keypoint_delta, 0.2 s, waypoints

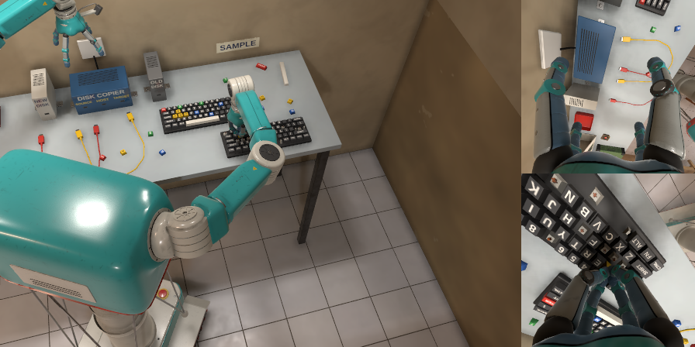R -8 1333 1054, 0 100 0, -97 0 -26, 0, tips 0 -4 123, 6 0 125, 0 5 124, -6 0 124. L -500 1072 1152, 1 100 0, 97 0 -26, 126, tips 0 73 123, 73 0 123, 0 -73 123, -73 0 123. Base. Camera 2194, 4 83 55, 100 -5 0

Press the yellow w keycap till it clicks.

R500513501500500499500500499t500523483i465500470m500468473r532500473 L501501501499500500499499500
